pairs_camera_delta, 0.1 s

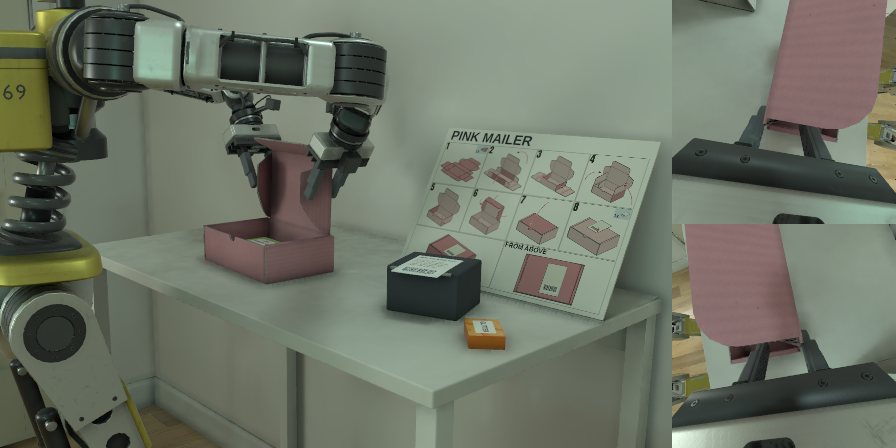R -26 -61 1428, -35 74 57, 80 -9 60, 42. L -146 -90 1584, 30 91 -28, -80 8 -60, 44. Base. Camera 1172, 0 -98 -19

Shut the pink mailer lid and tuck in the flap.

R: position x=-6 y=-2 z=+9 rotation rx=+1.5 ry=+0.4 rz=-1.7 grip=-2 | L: position x=+7 y=+1 z=-7 rotation rx=+1.3 ry=+0.4 rz=-1.7 grip=-3
